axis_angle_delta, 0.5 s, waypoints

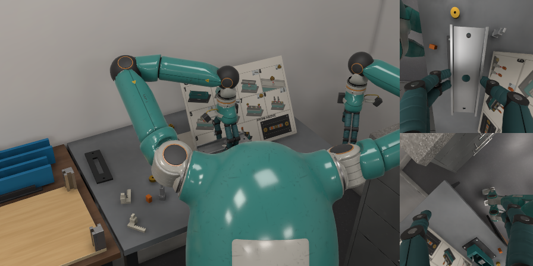R 336 -314 187, -1 0 -100, -98 18 1, 126, tips 0 -75 146, 12 74 147, -12 74 147. L 346 75 140, -1 1 -100, 89 45 -1, 50, tips 0 33 145, 12 -34 146, -12 -34 146. Base. Camera -916 174 1060, 82 -1 -57, -1 -100 0

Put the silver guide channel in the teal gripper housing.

right position: 0.0 0.0 0.0; rotation: 0.93 -0.34 -0.12 0.1; index: 0.0 0.0 0.0
left position: -0.6 -1.6 -2.8; rotation: -0.71 0.25 0.66 0.7; gripper: 3.6; thumb: 0.0 -2.4 -0.7; index: 0.0 2.0 -0.5; middle: 0.0 2.1 -0.5
base: 0.0 0.0 0.0
